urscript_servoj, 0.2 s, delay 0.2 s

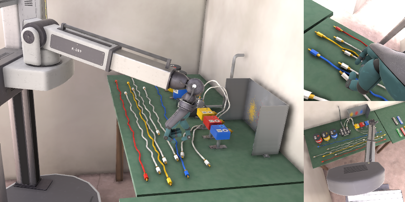R joints 12 79 233 -24 -95 156, 693 -236 857, 28 -18 -94, -92 -33 -21, 8, tips 17 28 104, 18 67 105, 7 36 87, -9 31 78, -18 32 70. Torso joints 696. Base. Camera 701 -1433 1518, -10 92 -38, 99 13 5
servoj([0.2136, 1.3861, 0.233, -0.4225, -1.6529, 2.7214])
rq_move(233)
set_thumb([0.017, 0.028, 0.104])
set_index([0.018, 0.067, 0.105])
set_middle([0.007, 0.036, 0.087])
set_ring([-0.009, 0.031, 0.078])
set_little([-0.018, 0.032, 0.070])
set_torso([0.696])
set_base([0.000, 0.000, 0.0000])

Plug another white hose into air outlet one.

servoj([0.2183, 1.3722, 0.242, -0.4191, -1.6619, 2.7459])
rq_move(232)
set_thumb([0.017, 0.028, 0.105])
set_index([0.017, 0.067, 0.105])
set_middle([0.007, 0.037, 0.086])
set_ring([-0.009, 0.031, 0.077])
set_little([-0.018, 0.032, 0.071])
set_base([0.000, 0.000, -0.0001])
